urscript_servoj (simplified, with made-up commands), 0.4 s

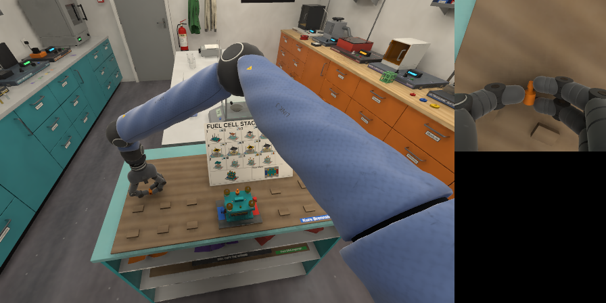R joints 98 -13 -120 81 -58 9 -114, 686 311 32, 4 2 -100, 50 -87 0, 10, tips 0 -18 158, 15 13 160, -15 15 160. Torso joints 776. Base. Head -4 42. Camera 142 -5 758, 74 -5 -67, -6 -100 0
servoj([1.7039, -0.2338, -2.0938, 1.4172, -1.0197, 0.1615, -1.9884])
rq_move(239)
set_thumb([0.000, -0.018, 0.158])
set_index([0.015, 0.013, 0.160])
set_middle([-0.015, 0.015, 0.160])
set_torso([0.776])
set_base([0.000, 0.000, 0.0000])
set_head([-0.0632, 0.7327])

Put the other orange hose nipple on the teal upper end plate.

servoj([1.7175, -0.1669, -2.1099, 1.6367, -0.8953, -0.2145, -1.8754])
rq_move(244)
set_thumb([0.000, -0.017, 0.157])
set_index([0.015, 0.011, 0.159])
set_middle([-0.015, 0.013, 0.159])
set_base([0.000, 0.000, 0.0005])
set_head([-0.0657, 0.7327])
